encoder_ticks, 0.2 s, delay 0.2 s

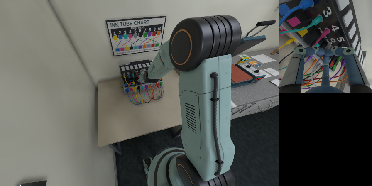R joints -3 27 116 13 -18 51, 620 16 1017, 75 -3 -66, 29 -88 37, 0, tips 0 -9 133, 5 3 131, -8 6 133. Torso joints 310. Base. Head -14 52. Camera 43 191 1556, 60 -15 -78, -25 -97 0
2014,2353,3373,2198,1845,2628,0,0,-9,133,5,3,131,-8,6,133,310,0,0,2048,1884,2634

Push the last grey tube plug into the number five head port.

2010,2361,3362,2223,1842,2609,0,0,0,127,-3,-2,124,3,-2,124,310,0,0,2048,1884,2634
